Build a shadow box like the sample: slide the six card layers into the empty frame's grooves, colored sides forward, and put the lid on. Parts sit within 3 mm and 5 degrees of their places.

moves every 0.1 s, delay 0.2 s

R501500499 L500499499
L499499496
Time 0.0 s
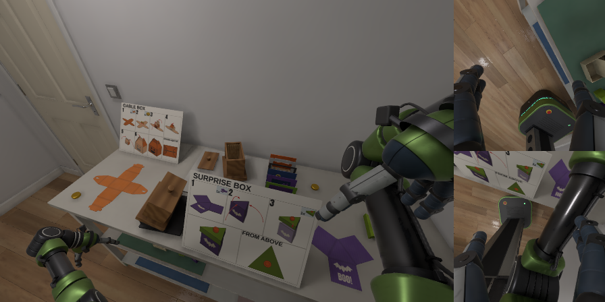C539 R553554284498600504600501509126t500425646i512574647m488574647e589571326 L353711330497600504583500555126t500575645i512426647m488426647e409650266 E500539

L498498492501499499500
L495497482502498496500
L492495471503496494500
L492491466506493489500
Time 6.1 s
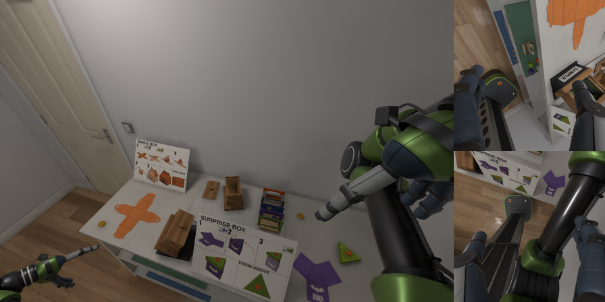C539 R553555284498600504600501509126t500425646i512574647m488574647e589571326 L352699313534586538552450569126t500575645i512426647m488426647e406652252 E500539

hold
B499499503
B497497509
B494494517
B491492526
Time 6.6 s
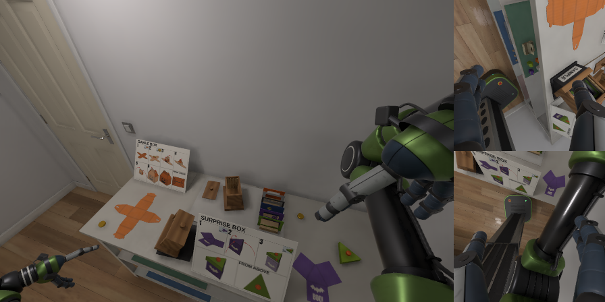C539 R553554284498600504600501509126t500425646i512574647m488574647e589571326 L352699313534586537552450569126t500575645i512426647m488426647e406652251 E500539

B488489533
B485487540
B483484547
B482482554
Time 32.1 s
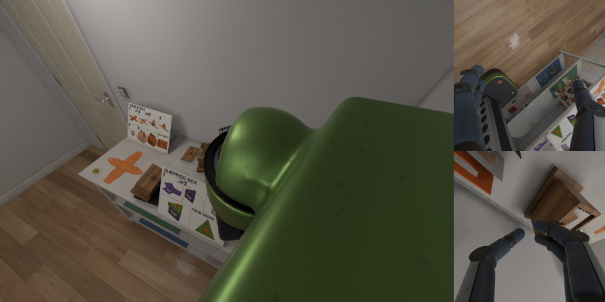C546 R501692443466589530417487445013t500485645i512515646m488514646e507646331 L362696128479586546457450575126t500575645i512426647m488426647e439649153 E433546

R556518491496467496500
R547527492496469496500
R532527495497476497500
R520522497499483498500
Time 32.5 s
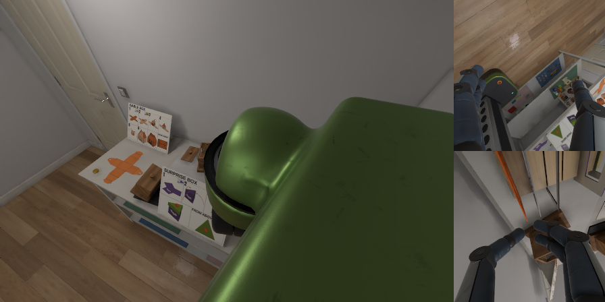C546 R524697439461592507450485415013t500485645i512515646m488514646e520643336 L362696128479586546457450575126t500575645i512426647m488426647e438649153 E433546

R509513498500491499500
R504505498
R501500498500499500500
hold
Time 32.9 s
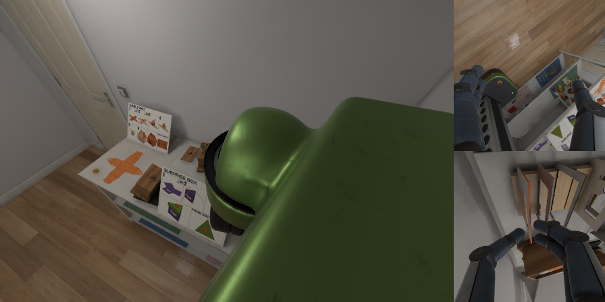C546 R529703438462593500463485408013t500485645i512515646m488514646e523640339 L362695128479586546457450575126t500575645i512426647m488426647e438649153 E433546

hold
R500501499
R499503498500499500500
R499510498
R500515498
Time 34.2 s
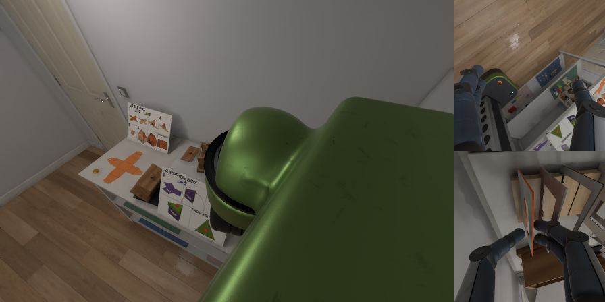C546 R528710438462593499464485408013t500485645i512515646m488514646e523639340 L362696128479586546457450575126t500575645i512426647m488426647e438649153 E433546

Rt500505500i500496500m500496500
Rt500506500i500494500m500494500
Rt500506500i500494500m500494500
Rt500505500i500495500m500495500
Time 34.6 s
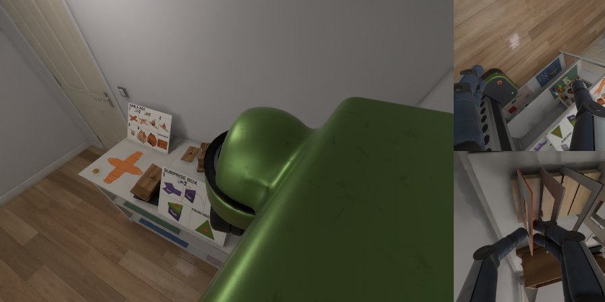C546 R528710438462593499464485408004t500490646i512510647m488510647e523639340 L362696128479586546457450575126t500575645i512426647m488426647e438649153 E433546

R501497499t500506497i500495498m500495498
R501490499t500518489i500486492m500486492
R501478500t500529480i500477486m500477486
R500458501t500531478i500475485m500475485
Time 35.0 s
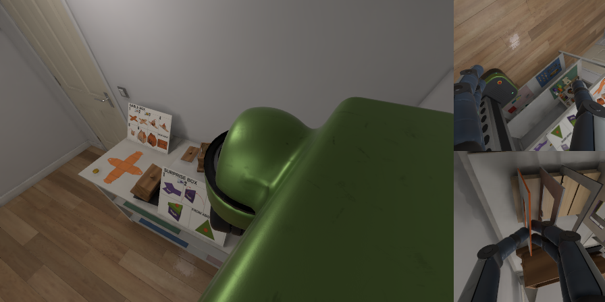C546 R528710438462593499464485408000t500492646i512507647m488507647e523639340 L362696128479586546457450575126t500575645i512426647m488426647e438649153 E433546

R497441501m500475485
R492431503t500529480
R486431505
R478444508499503500500i500475485
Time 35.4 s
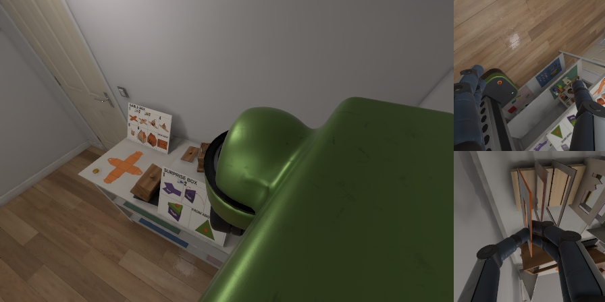C546 R527691439463593500464485408000t500495644i512507646m488507646e523640339 L362696128479586546457450575126t500575645i512426647m488426647e438649153 E433546

R471460509499508500500
R461478510500515501500
R455490510501522501500
R449497508502527501500
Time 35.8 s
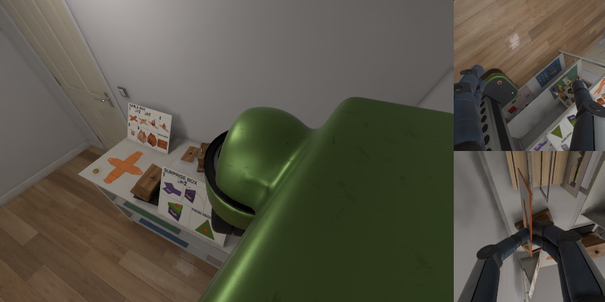C546 R517676442463593503456485411000t500495644i512507646m488507646e518639341 L362696128479586546457450575126t500575645i512426647m488426647e438649153 E433546

R446499507502530501500
R445499505502532501500
R445499505502532501500
R446500504502533501500
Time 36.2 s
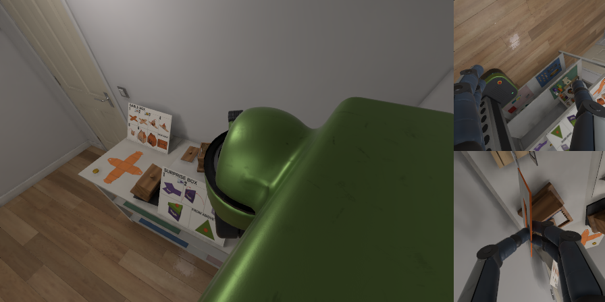C546 R499675446465592517428486432000t500495644i512507646m488507646e509640340 L362696128479586546457450575126t500575645i512426647m488426647e439649153 E433546

R448499504502532501500
R453499502502532501500
R459499501502532501500
R469501500501530501500
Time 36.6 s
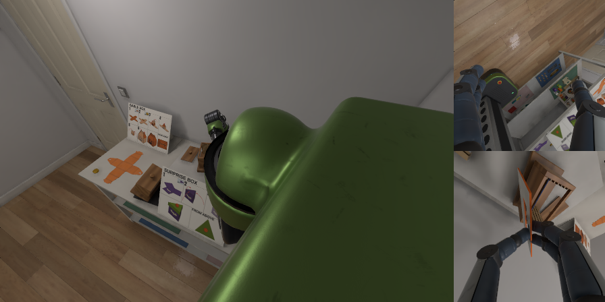C546 R480675448474591532408486464000t500495644i512507646m488507646e497638341 L362696128479586546457450575126t500575645i512426647m488426647e439649153 E433546

R478502500501526501500
R487503500501519501500
R493503500500511501500
R498502500500505500500
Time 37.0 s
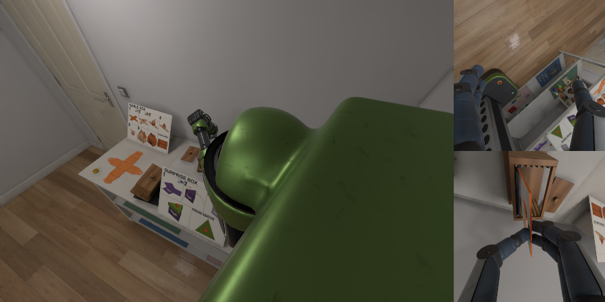C546 R471676448485590540401486496000t500495644i512507646m488507646e490634344 L362696128479586546457450575126t500575645i512426647m488426647e439649153 E433546

R500500499500502500500
hold
R501499499
hold
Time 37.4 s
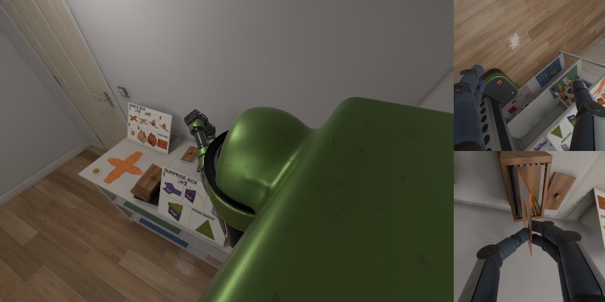C546 R470677448487590541401486501000t500495644i512507646m488507646e489633344 L362696128479586546457450575126t500575645i512426647m488426647e439649153 E433546

R501500500t500528481i500474485m500474485
R502502500501500501500
R502504500501500502500
R503505500501500503500
R502506500
R501506499
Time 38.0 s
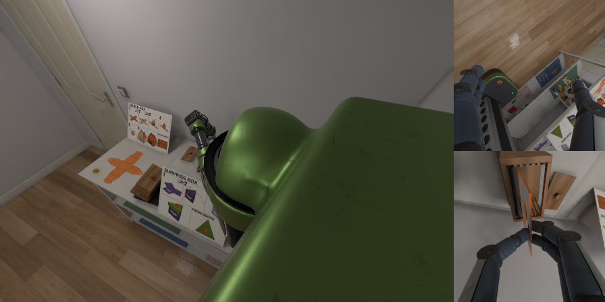C546 R471678448486590541401484500000t500494644i512507646m488507646e490634344 L362696128479586546457450575126t500575645i512426647m488426647e439649153 E433546

R500505497
R500504496
R501503497499500500500
R501502499498500500500
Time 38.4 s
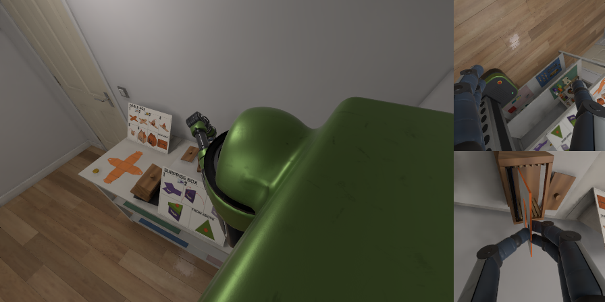C546 R471680448485590542401483500000t500494644i512507646m488507646e490634344 L362696128479586546457450575126t500575645i512426647m488426647e439649153 E433546

R501502501497500500500
R501503502497500501500
R502504503497500501500
R502505503
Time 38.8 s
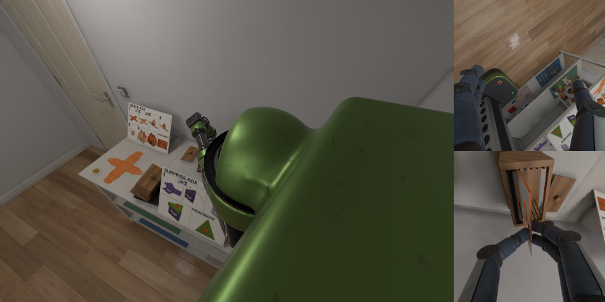C546 R471681448485591540401483501000t500494644i512507646m488507646e490633345 L362696128479586546457450575126t500575645i512426647m488426647e439649153 E433546

R502505503498500500500
R501505502
R501503501499500500500
hold
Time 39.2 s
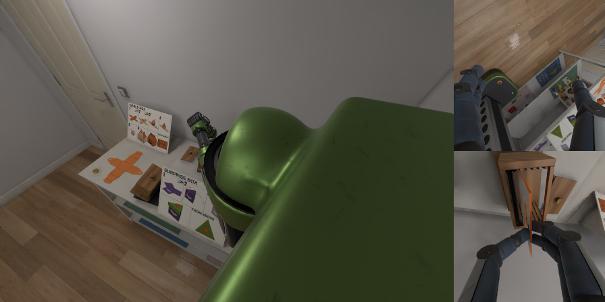C546 R471683449484592537402482501000t500494644i512507646m488507646e490631347 L362696128479586546457450575126t500575645i512426647m488426647e439649153 E433546

hold
hold
R501503499
R501508499499499500500
R501518499
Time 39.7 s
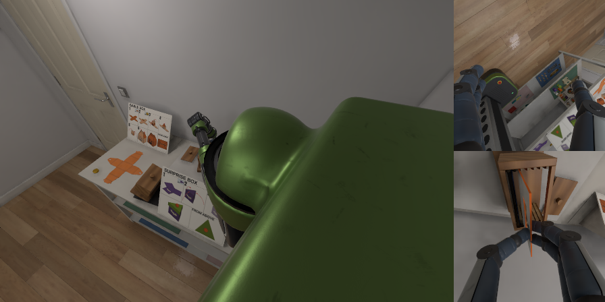C546 R471684449484592536402482501000t500494644i512507646m488507646e490631347 L362696128479586546457450575126t500575645i512426647m488426647e439649153 E433546

R501525500
R501531499
R501530499
R501524499t500527482i500474484m500474484
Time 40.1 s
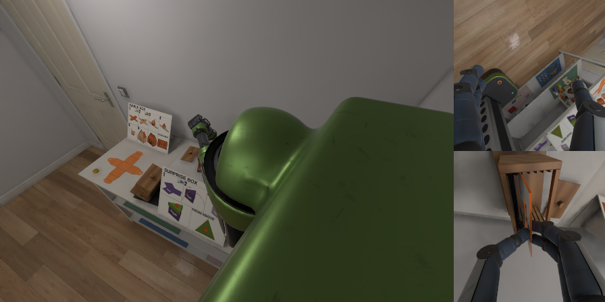C546 R471691449484592535402482501000t500494644i512507646m488507646e490630348 L362696128479586546457450575126t500575645i512426647m488426647e439649153 E433546

R501516499
R501508499
R501503499
hold
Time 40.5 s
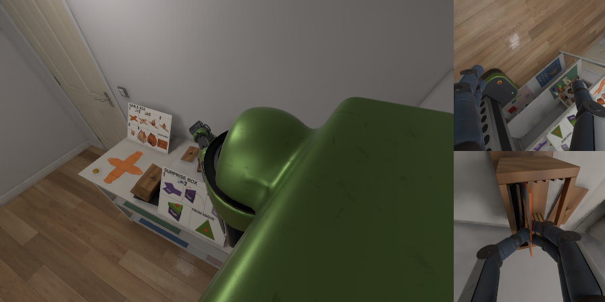C546 R471699449484592535402482501000t500494644i512507646m488507646e489629349 L362696128479586546457450575126t500575645i512426647m488426647e439649153 E433546

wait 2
R501498500t500515492i500486493m500486493
Rt500501500i500499500m500499500
R501497500t500499500i500501500m500501500
R501497499t500498500i500503500m500503500
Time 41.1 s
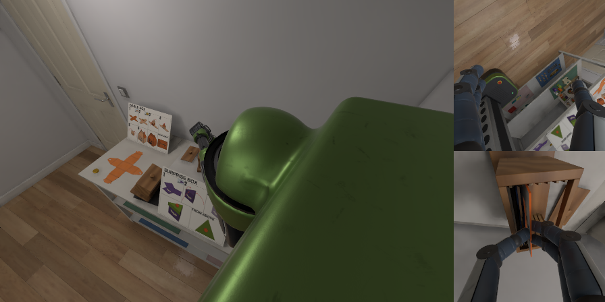C546 R471699449484592535402482501000t500493644i512507646m488507646e489629349 L362696128479586546457450575126t500575645i512426647m488426647e439649153 E433546

R501494499t500497499i500503499m500503499
R502490497500499500500t500494500i500505500m500505500
R507484493501495500500t500493500i500505500m500505500
R514481486502489501500t500495501
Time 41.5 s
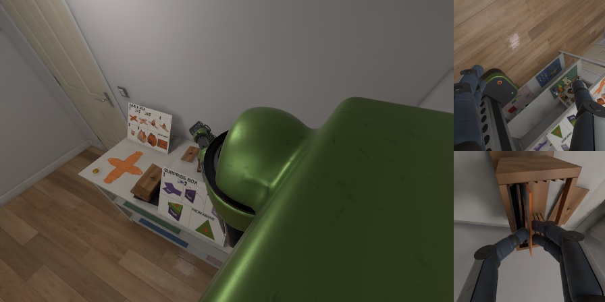C546 R471698449484592535402482500004t500489644i512511646m488511646e489630348 L362696128479586546457450575126t500575645i512426647m488426647e439649153 E433546

R525485474503480502500
R534490462504473502500
R543496453506468502500
R548498448506466502500
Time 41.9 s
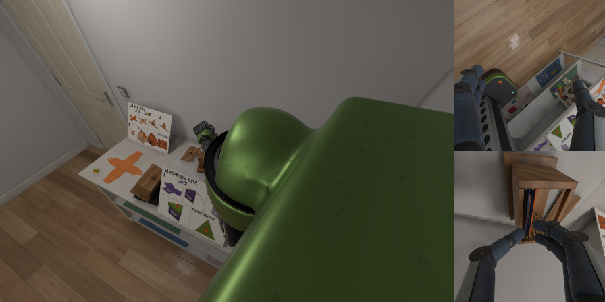C546 R478692442475591534404481480013t500484645i512514646m488514646e497642336 L362696128479586546457450575126t500575645i512426647m488426647e439649153 E433546

R550500446506465503500
R550501446506465503500
R550504446506465503500
R548508448506465503500
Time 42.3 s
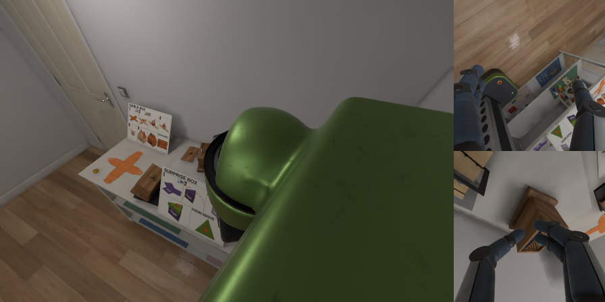C546 R494692423459588526421481441013t500484645i512515646m488515646e508654314 L362696128479586546457450575126t500575645i512426647m488426647e439649153 E433546

R543517455506467503500
R536525464506469502500
R525526475505476502500
R515521485504483501500
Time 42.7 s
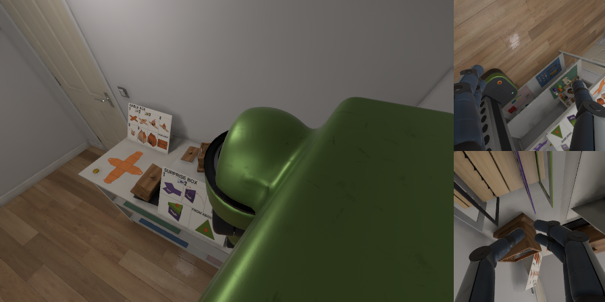C546 R508697406448585513452484414013t500484645i512515646m488515646e513657300 L362696128479586546457450575126t500575645i512426647m488426647e438649153 E433546

R508513493502490501500
hold
hold
hold
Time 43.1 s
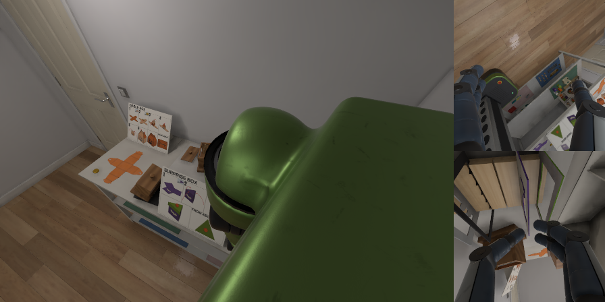C546 R512703402446584508466487407013t500484645i512515646m488515646e514658298 L362696128479586546457450575126t500575645i512426647m488426647e438649153 E433546

hold
R500504499
R500508499499501500500
R501515499
R501518500
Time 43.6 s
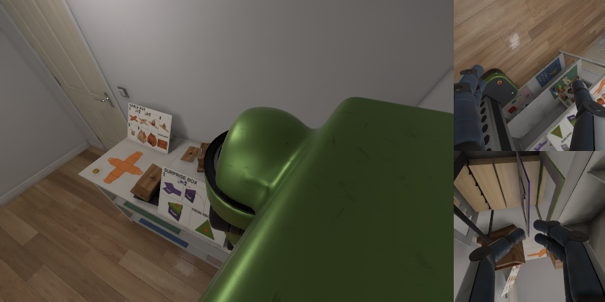C546 R512703402446584507467487407013t500484645i512515646m488515646e514657299 L362696128479586546457450575126t500575645i512426647m488426647e438649153 E433546

R502517501
R501513501
R501508500
hold
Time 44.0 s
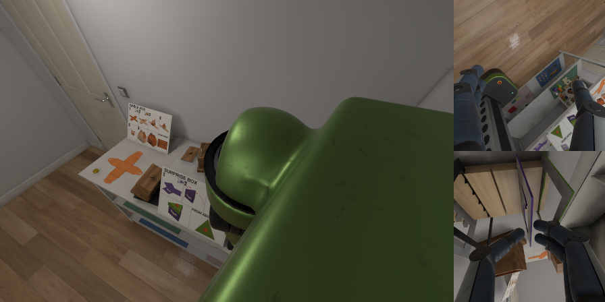C546 R512710402446584507466486407013t500484645i512515646m488515646e514657299 L362696128479586546457450575126t500575645i512426647m488426647e438649153 E433546

hold
hold
Rt500503500i500497500m500497500
Rt500504500i500496500m500496500
Rt500504500
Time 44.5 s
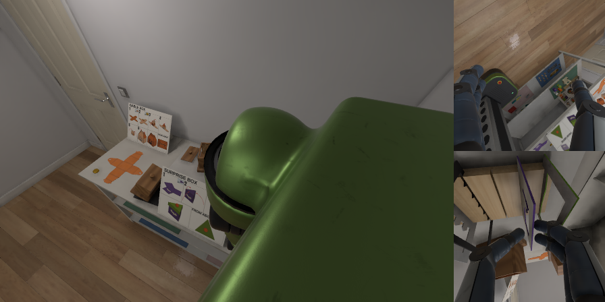C546 R512711402446584507466486407012t500485645i512514646m488514646e514657299 L362696128479586546457450575126t500575645i512426647m488426647e438649153 E433546

Rt500504500i500496500m500496500
Rt500504500i500496500m500496500
Rt500504500i500496500m500496500
Rt500504500i500496500m500496500
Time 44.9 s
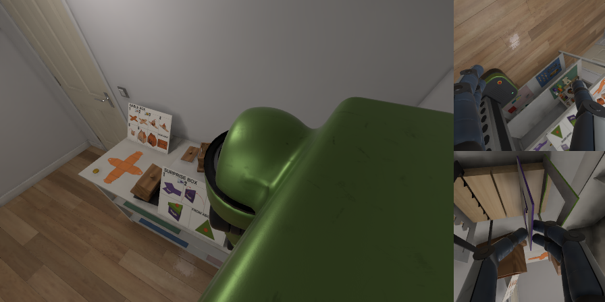C546 R512711402446584507466486407003t500490645i512510646m488510646e514657299 L362696128479586546457450575126t500575645i512426647m488426647e438649153 E433546

Rt500499500i500496500m500495500
Rt500511494i500492496m500491496
Rt500524485i500483490m500483490
R501498500t500533477i500476485m500477485
R501490500t500530479m500477486
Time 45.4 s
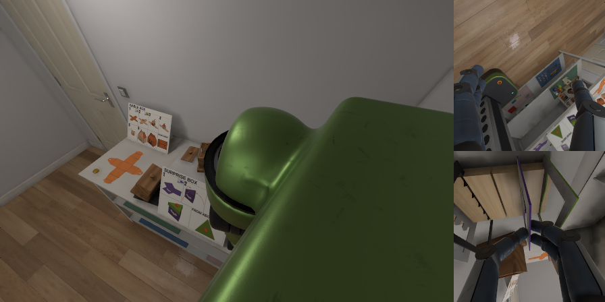C546 R512711402446584507466486407000t500492645i512506646m488506646e514657299 L362696128479586546457450575126t500575645i512426647m488426647e438649153 E433546

R501478500t500529481i500477487
R500459501
R498442502
R493431504
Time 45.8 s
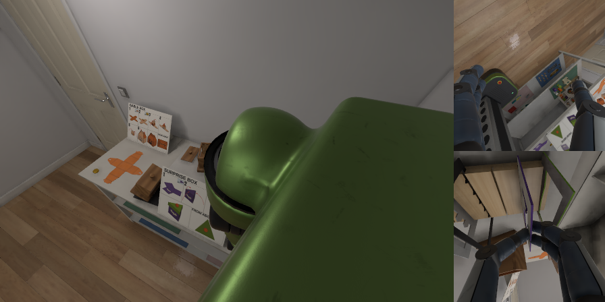C546 R512706402446584507466486407000t500494643i512506645m488506645e514657299 L362696128479586546457450575126t500575645i512426647m488426647e438649153 E433546

R486431506
R478444512500503500500
R472461517500507501500
R465479524500515501500
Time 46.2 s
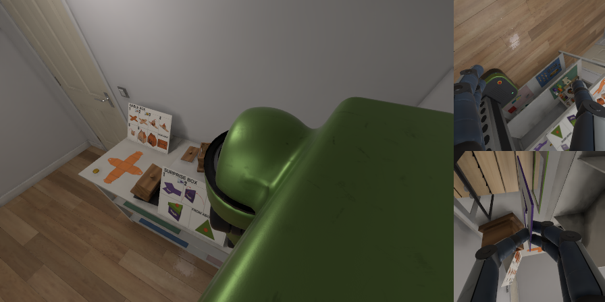C546 R509683404446584508465487407000t500494643i512506645m488506645e514657303 L362696128479586546457450575126t500575645i512426647m488426647e438649153 E433546

R461490531501521502500
R459497537501527501500
R459499542502530501500
R459500544502532501500
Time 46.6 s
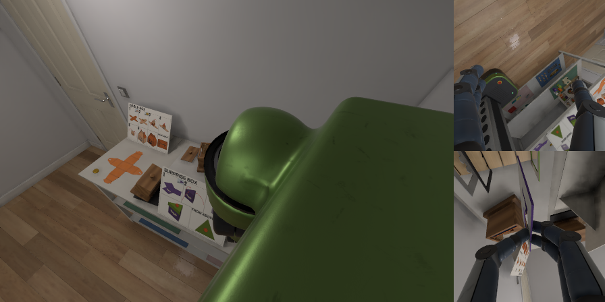C546 R496676413448583518449486415000t500494643i512506645m488506645e511656308 L362696128479586546457450575126t500575645i512426647m488426647e438649153 E433546

R459499546502533501500
R460499546502533501500
R462499545503533501500
R467499540502532501500
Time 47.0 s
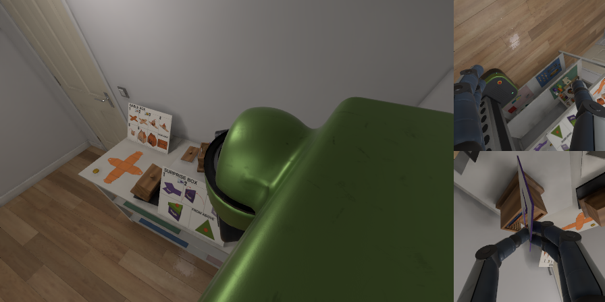C546 R482676430458583538420487441000t500494643i512506645m488506645e504652319 L362696128479586546457450575126t500575645i512426647m488426647e439649153 E433546

R472499534502532501500
R479500526502530501500
R485502519502526501500
R491503511502519501500
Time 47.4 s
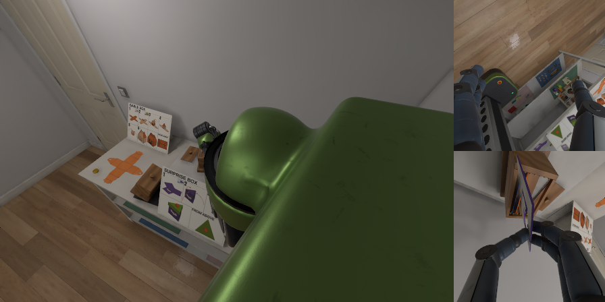C546 R470676444475581553404487476000t500494643i512506645m488506645e494644331 L362696128479586546457450575126t500575645i512426647m488426647e439649153 E433546

R496502505501512500500
Rt500528482i500476486m500476486
R501500500
hold
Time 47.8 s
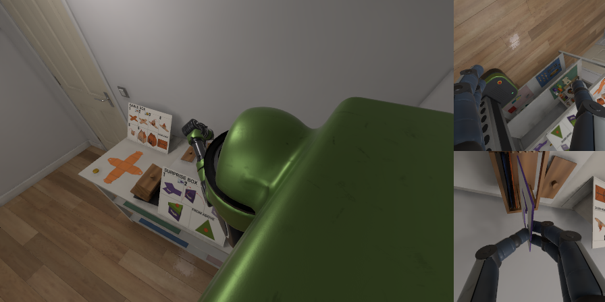C546 R467677448487580559401487497000t500494643i512506645m488506645e490640335 L362696128479586546457450575126t500575645i512426647m488426647e439649153 E433546

R501500500
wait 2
R501502500500500501500
R502504500501499502500
R503506500
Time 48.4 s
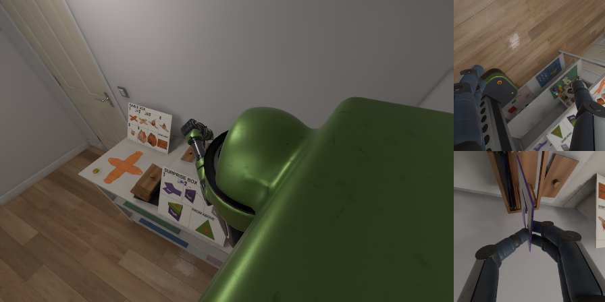C546 R467677448488580559401487498000t500494643i512506645m488506645e489640336 L362696128479586546457450575126t500575645i512426647m488426647e439649153 E433546

R503506499
R501506499
R501505497
R500503497499500500500
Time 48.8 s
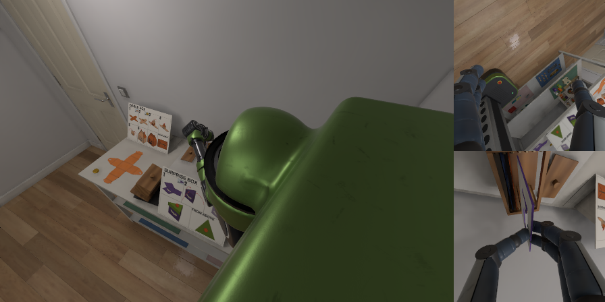C546 R468679448486579559401485497000t500494643i512506645m488506645e490641335 L362696128479586546457450575126t500575645i512426647m488426647e439649153 E433546

R501502498
R501502500498500500500
R501503501497500500500
R501503502497500501500
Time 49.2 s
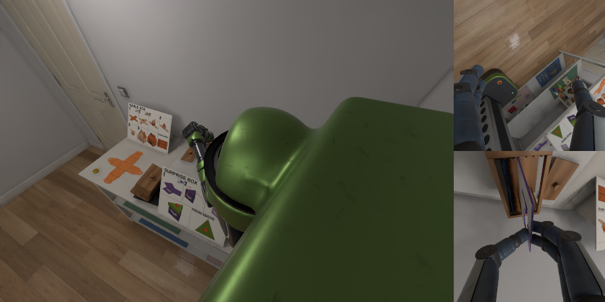C546 R468681448486580559401485497000t500494643i512506645m488506645e490641335 L362696128479586546457450575126t500575645i512426647m488426647e439649153 E433546

R501504503497500501500
R502505503
R502505502498500500500t500527483
R501505502498500500500
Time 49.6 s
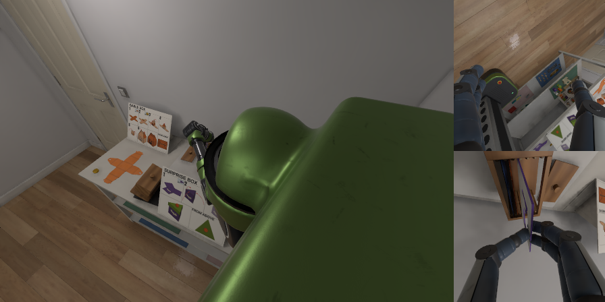C546 R468682449486582556401484498000t500494643i512506645m488506645e490639337 L362696128479586546457450575126t500575645i512426647m488426647e439649153 E433546

hold
hold
R501500499
hold
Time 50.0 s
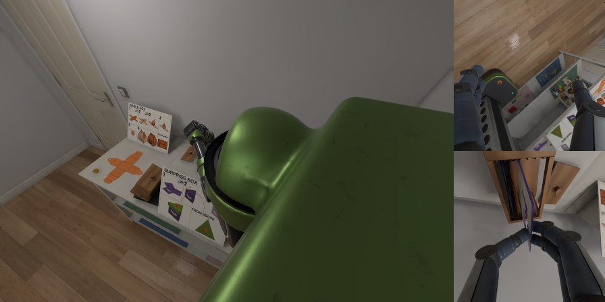C546 R468684449486583554401484498000t500494643i512506645m488506645e490638338 L362696128479586546457450575126t500575645i512426647m488426647e439649153 E433546

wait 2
R501504500
R501510500
R501519500
R501528499
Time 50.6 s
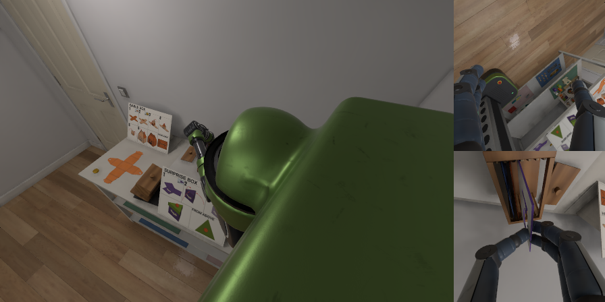C546 R468685449486583554401484498000t500494643i512506645m488506645e490639338 L362696128479586546457450575126t500575645i512426647m488426647e439649153 E433546

R501533499
R501534499
R501527500i500475485m500475485
R501519499
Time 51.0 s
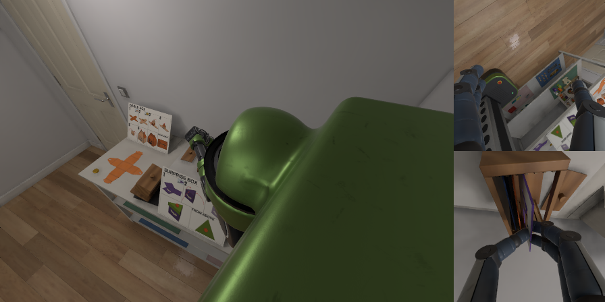C546 R468697449486583554401485498000t500494643i512506645m488506645e489638339 L362696128479586546457450575126t500575645i512426647m488426647e439649153 E433546

R501509499
R501503499500500500500
hold
hold
